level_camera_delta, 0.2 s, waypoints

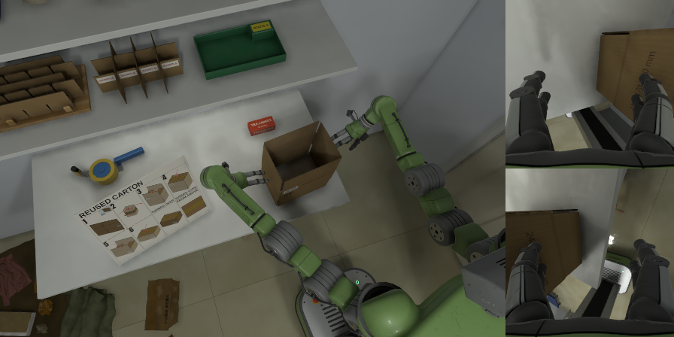R 385 1226 673, -46 86 -20, 79 50 35, 126, tips 18 -79 145, 18 74 147, -18 74 147, -18 -80 144. L -3 1223 480, 46 86 20, 79 -50 35, 126, tips 19 80 144, 18 -74 147, -18 -74 147, -18 78 145. Base. Camera 1335, 1 91 42, 100 -1 0

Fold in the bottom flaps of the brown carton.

R506462516531488502500t500504502i500500500m500500500r500506503 L477414512518489501500t499495503m500500501r500495502 B500499500
